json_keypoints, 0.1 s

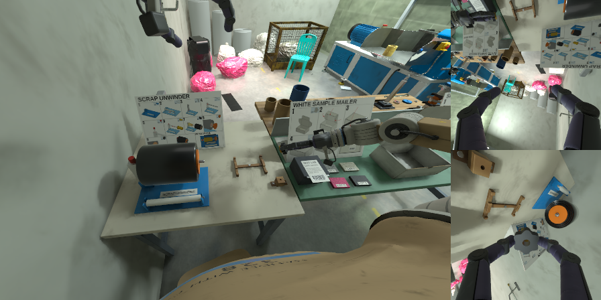R 380 -391 199, 51 67 -55, -28 73 63, 33, tips 0 -24 145, 0 25 146. L 435 -114 565, 55 -51 -67, 47 84 -26, 88, tips 0 53 146, 0 -52 146. Base. Head -21 47. Camera 92 -32 623, 63 -24 -74, -36 -93 0
{"right": {"points": [319.5, -471.7, 264.2, 387.7, -410.7, 182.2, 372.6, -372.2, 215.4], "thumb": [0.0, -24.3, 145.4], "index": [0.0, 25.3, 146.1]}, "left": {"points": [369.3, -53.1, 644.9, 460.1, -68.2, 551.0, 409.4, -159.5, 578.6], "thumb": [0.0, 52.7, 145.8], "index": [0.0, -52.0, 146.5]}, "base": [0.0, 0.0, 0.000], "head": [-0.365, 0.824]}

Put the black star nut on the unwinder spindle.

{"right": {"points": [328.4, -472.4, 265.8, 390.6, -402.0, 188.7, 379.7, -375.3, 213.7], "thumb": [0.0, 1.9, 134.4], "index": [0.0, -13.5, 127.1]}, "left": {"points": [368.3, -53.1, 645.1, 459.3, -68.2, 551.2, 408.4, -159.6, 578.9], "thumb": [0.0, 53.1, 145.9]}, "base": [0.1, 0.0, 0.000], "head": [-0.363, 0.824]}
